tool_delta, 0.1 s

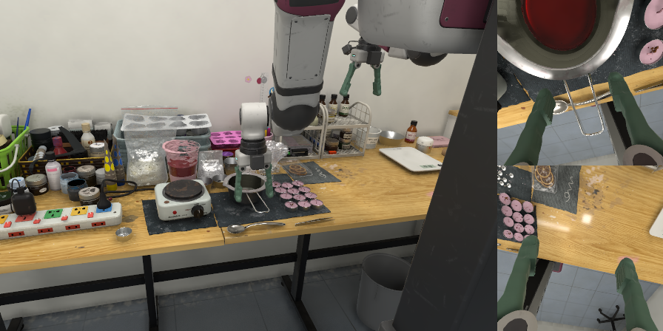R 350 201 1018, 0 100 0, 97 0 26, 100. L 34 437 782, 6 100 -6, 96 -5 26, 71. Camera 506, 2 41 91, 100 -4 0

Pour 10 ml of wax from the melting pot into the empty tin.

R500500500 L501501515504500500483
